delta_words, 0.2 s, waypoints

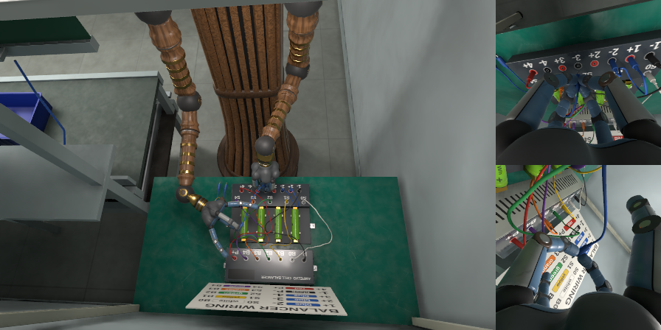R -160 1265 250, 83 17 -53, 15 -98 -9, 4, tips 0 -12 162, 115 0 177, -1 12 161, -116 0 177. L -57 1367 471, -5 96 -28, 83 20 52, 7, tips 0 14 178, 14 0 178, 1 -12 179, -12 0 178. Base. Camera 1466, -9 92 39, 99 10 0

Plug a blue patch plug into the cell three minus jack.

R close 4t500511491i500500500m501483487r500500500 L down 11 near 1 tipaway 1 close 7t500489493i484502490m499517490r516498490 B500500500
